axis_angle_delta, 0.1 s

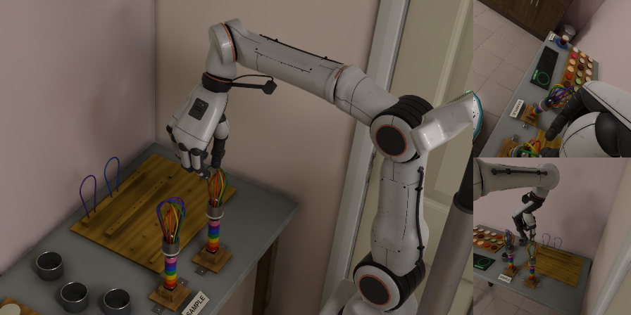R 501 -6 304, -3 -25 -97, 16 95 -25, 3, tips 20 48 177, 22 83 178, 9 62 105, -14 57 94, -30 55 85. Base. Camera -148 1135 1395, 36 -69 -63, -86 -50 6

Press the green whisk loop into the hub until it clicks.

position: -0.1 -0.1 -0.6; rotation: 0.90 0.13 0.42 1.2; gripper: 0.1; thumb: 0.2 0.3 0.0; index: 0.0 0.0 0.0; middle: 0.0 0.0 0.0; ring: 0.0 0.1 -0.1; little: 0.0 0.0 0.0
base: 0.0 0.0 0.0
